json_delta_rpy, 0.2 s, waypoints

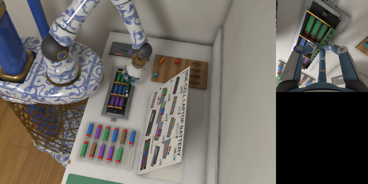R 356 91 50, -22 2 -97, 97 -1 -23, 9, tips 0 -16 146, 9 7 145, -9 7 145. Base. Camera 506 -697 1213, -8 53 -85, 99 17 2

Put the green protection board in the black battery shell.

{"arm": {"position": {"x": 0.1, "y": 0.0, "z": 0.1}, "grip": 0.00, "thumb": {"thumb_x": 0.0, "thumb_y": 4.0, "thumb_z": -1.6}, "index": {"index_x": -1.2, "index_y": -3.1, "index_z": -0.2}, "middle": {"middle_x": 2.5, "middle_y": -3.0, "middle_z": -1.0}}, "base": {"forward": -0.1, "left": 0.2, "turn_left": 0.0}}
